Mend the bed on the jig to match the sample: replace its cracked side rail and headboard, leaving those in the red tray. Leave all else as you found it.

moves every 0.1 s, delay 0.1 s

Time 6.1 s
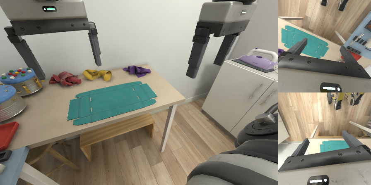C538 R541530314500600500417500445110e605493278 L460529311500600500417500445110e423487249 E466538

B555500501
B548500500
B538500500
B527500500
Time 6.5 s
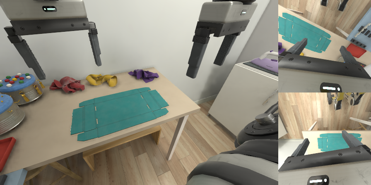C538 R541530314500600500417500445110e604493279 L460529311500600500417500445110e423487250 E466538

B515500500
B505500501
B500500506
B500500513
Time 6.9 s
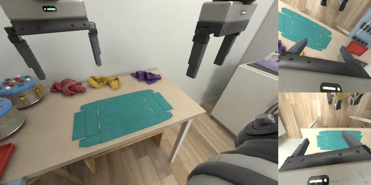C538 R541530314500600500417500445110e603493281 L460529311500600500417500445110e421487252 E466538

B501500521
R499500501 B502500528
L499500500 B503500535
B504500542
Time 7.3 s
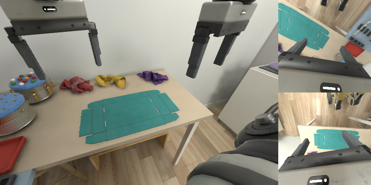C538 R541530314500600500417500445110e604493279 L460529311500600500417500445110e422487253 E466538

B504500549
R499500500 B504500555
L500500499 B504500561
B505500566
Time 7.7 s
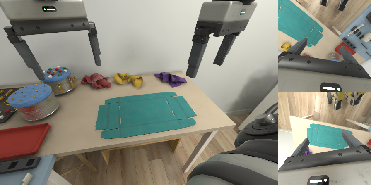C538 R541530314500600500417500445110e604492278 L460529311500600500417500445110e422487253 E466538

L499500500 B505500570
B505501574
R500500500 B505501577
R499500500 B506500579
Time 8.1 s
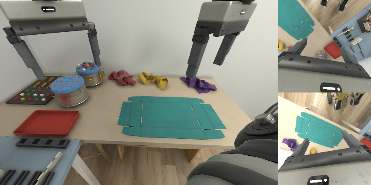C538 R541530314500600500417500445110e604492278 L460529311500600500417500445110e422487254 E466538

B506500581
B506501582
B506501583
B505500582
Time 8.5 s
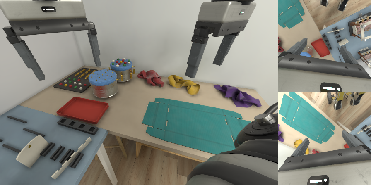C538 R540530314500600500417500445110e602492281 L460529311500600500417500445110e421487252 E466538

B505500581
B506500579
B506501577
B505501574
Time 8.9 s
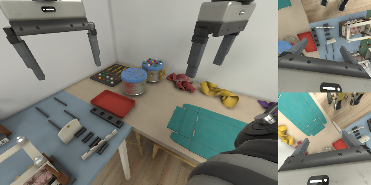C538 R540530314500600500417500445110e604492278 L460529311500600500417500445110e422487254 E466538

B505500570
B504500565
B504500560
B504500555
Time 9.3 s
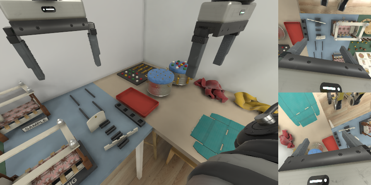C538 R540530314500600500417500445110e604492278 L460529311500600500417500445110e422487253 E466538

B504500549
R501500500 B503500542
L501500500 B502500535
B502500528
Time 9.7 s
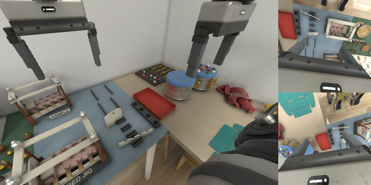C538 R541530314500600500417500445110e603492279 L460529311500600500417500445110e421487253 E466538

B502500521
B501500513
R501500500 L501500500
hold
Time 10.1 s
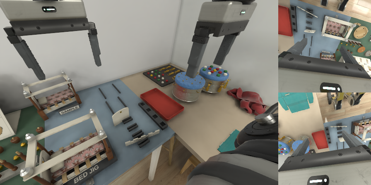C538 R541530314500600500417500445110e603492281 L460529311500600500417500445110e421487252 E466538

hold
hold
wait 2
E507503
E529512
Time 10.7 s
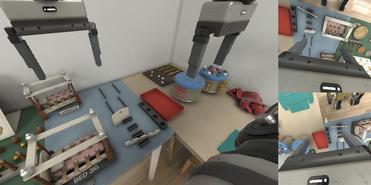C538 R541530314500600500417500445110e603493281 L460529311500600500417500445110e421487252 E466538

E560524
E586534
E594537
E581532
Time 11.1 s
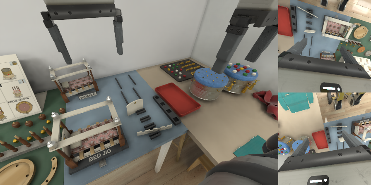C543 R557529304500600500407500463110e611491260 L477527318500600500407500463110e427486268 E477542

E551520
hold
hold
hold
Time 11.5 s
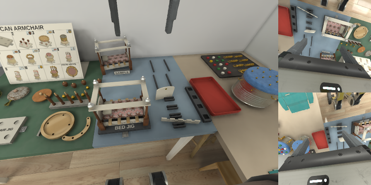C549 R575526286500600500401500489110e615489229 L502525321500600500401500489110e440483287 E493549

hold
hold
hold
L496503498500500500496
L491507495500501500484
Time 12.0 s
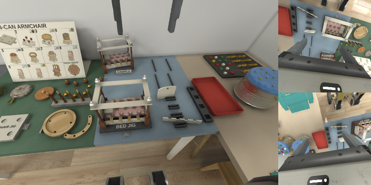C549 R576526286500600500400500490110e615489228 L503525321500600500400500490110e441483287 E494549

L483514490500502500500
L476520485500503500485
L471524482500503500500
L467527480500504500484
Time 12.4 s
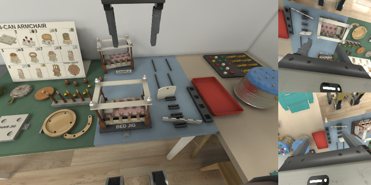C549 R576526286500600500400500490110e615489228 L495532316500600500400500494079e431484287 E494549

L466528479499504500500e460508491
L465528479499504500485
L465528479500504500500
L466528479500504500488
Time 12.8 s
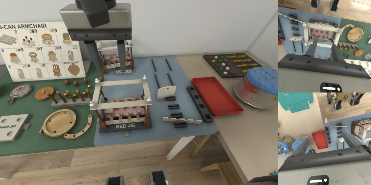C549 R576526286500600500400500490110e615489228 L479545308500600500400500500048e414488284 E494549

L469526481499504501500
L474522483499503501496e475510487
L482516488500502500500
L489509493500502500500
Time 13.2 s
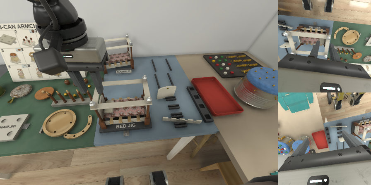C549 R576526286500600500400500490110e615489228 L467555300500600500400500505032e399494278 E494549

L495504497
hold
hold
R511512516503504496460 L500500500
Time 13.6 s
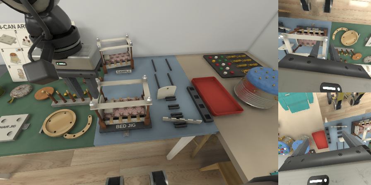C549 R576526286500600500400500490110e615489228 L465557299500600500400500506032e396496277 E494549

R523523532507509492460
R530527537509510490460
R533525535511509489462
R534521531512509488500
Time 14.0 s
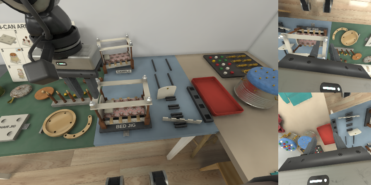C549 R588537300515598511401514505032e616489232 L465557299500600500400500506032e396496277 E494549

R534517529513508488500
R534512526514506488500
R534507524515504488500
R533502521515503488500
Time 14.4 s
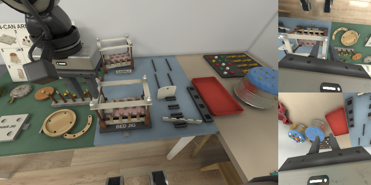C549 R601542310531592525405528517032e617490232 L465557299500600500400500506032e396496277 E494549

R531499519516502488500e499500490
R530495517516500488500
R529492515516499489500
R527490513516498490500
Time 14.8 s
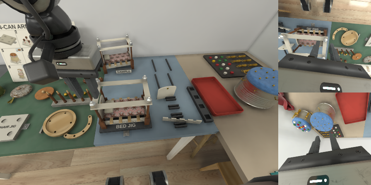C549 R615541318547577544412539526032e617491228 L465557299500600500400500506032e396496277 E494549

R524488512516496490500
R521485509516495491500
R519484506516494491500
R517485504515492492500
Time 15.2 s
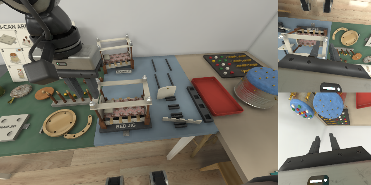C549 R625535323553556563416544531032e616494221 L465557299500600500400500506032e396496277 E494549

R514486503514491493500
R509487500514490494500
R505490499513488495500
R501494498512486496500
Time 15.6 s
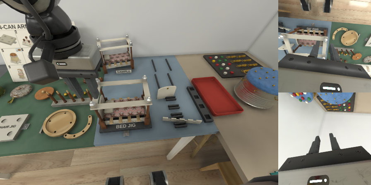C549 R630530323547535581416547528032e615498210 L465557299500600500400500506032e396496277 E494549

R496499498511485496500
R491503498509484497500
R488505500507483498500
R486507502506482499500
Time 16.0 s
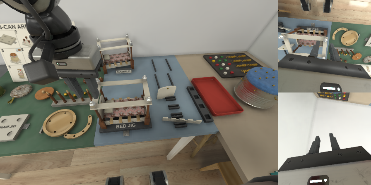C549 R627530323525519595413548513032e614511199 L465557299500600500400500506032e396496277 E494549

R483508503505482499500
R481508505505482498500
R480508506504481497500
R480508507504481497500
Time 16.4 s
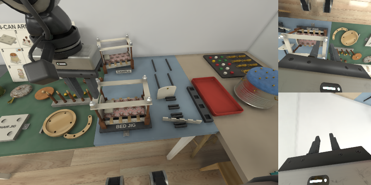C549 R620533324502512599413550495032e614518198 L465557299500600500400500506032e396496277 E494549

R480507508503482498500
R479505509503482497500
R479504510503482496500
R479502511502482496500
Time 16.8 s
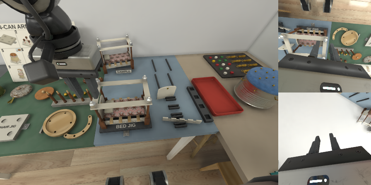C549 R611536328474508596420554474032e618522203 L465557299500600500400500506032e396496277 E494549

R478501512502482496500
R476501512502482496500
R475501513501482497500
R473500513500482497500
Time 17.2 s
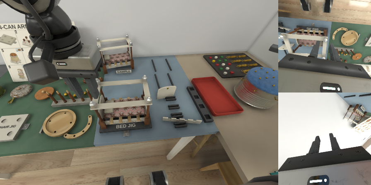C549 R601536333449507586433560456032e623522213 L465557299500600500400500506032e396496277 E494549

R470501514500481497500
R467502513498481497500
R465503513496482497500
R462505511495483497500
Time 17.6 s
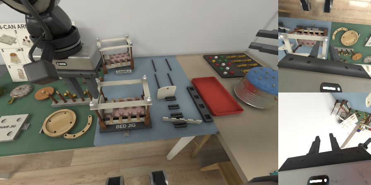C549 R588537339428512568452561438032e626522228 L465557299500600500400500506032e396496277 E494549

R460507510494484497500
R459509508492485496500
R458510505490485494500
R458510503489487493500
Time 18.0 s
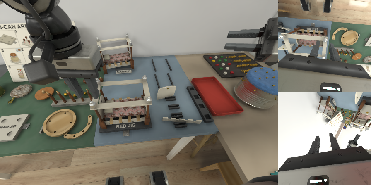C549 R568541344413524543475554420032e627527249 L465557299500600500400500506032e396496277 E494549

R459511501488489492500
R461511500488490490500
R462511499488492488500e489504535
R464511498489494486500e487499534
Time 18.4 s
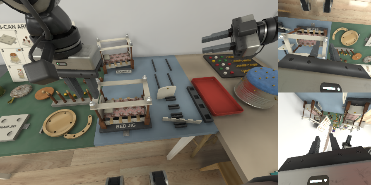C549 R552545344412541526493543410032e624531260 L465557299500600500400500506032e396496277 E494549

R466510497489496485500e486497532
R468509497490498484500
R470507497492500484500
R472506497493502483500
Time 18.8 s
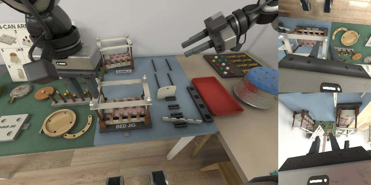C549 R537549343423563513506528404032e618530275 L465557299500600500400500506032e396496277 E494549

R474505497494503482500
R476504496495504482500
R477503495495505483500
R478502494496505483500
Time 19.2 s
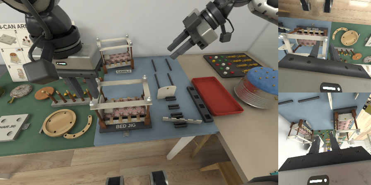C549 R526551342443582510508517402032e609525287 L465557299500600500400500506032e396496277 E494549

R479503493497505482500
R479504490497505482500
R479504488497505482500
R479505485496505483500
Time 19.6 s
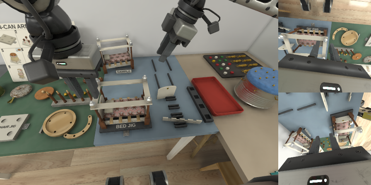C549 R516553338471595508503509400032e593516300 L465557299500600500400500506032e396496277 E494549

R479506481496504483500
R479508477495503482500
R480509476494502483500
R487506485496501490500
